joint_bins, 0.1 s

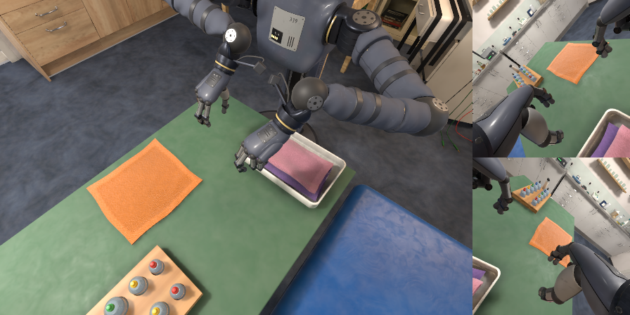R joints 109 12 -100 103 68 -84 98, 518 38 147, 2 0 -100, 100 -7 2, 56, tips 15 11 125, 24 82 125, 7 83 125, -10 40 66, -22 39 59. L joints 79 58 -66 108 72 -72 27, 565 231 148, 1 -1 -100, -93 37 -2, 56, tips 14 -11 124, 24 -82 125, 6 -83 126, -10 -40 66, -21 -39 59. Torso joints 543. Base. Camera 855 425 679, -41 -37 -83, -66 75 0

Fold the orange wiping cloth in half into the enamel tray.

127 131 127 126 127 131 123 149 128 128 128 128 128 128 128 128 128 128 128 128 128 128 128 128 123 127 123 126 128 129 151 128 128 128 128 128 128 128 128 128 128 128 128 128 128 128 128 128 128 128
